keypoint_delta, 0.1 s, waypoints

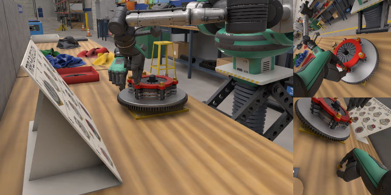R -111 326 1081, 0 100 0, -14 0 -99, 11, tips 15 28 124, 15 66 126, 7 43 74, -10 41 66, -21 39 60. L -34 220 826, -2 100 0, -29 0 -96, 0, tips 15 -37 123, 16 -60 126, 7 -45 62, -11 -43 56, -22 -42 50. Base. Camera 342, 0 32 95, 100 1 0

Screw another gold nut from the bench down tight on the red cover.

R500500500500500495501500504t500501500i500500500m500500500r500500499l501500499 L500499502497501508507501492t499490496i503516495r501501500l501501501 B501500500
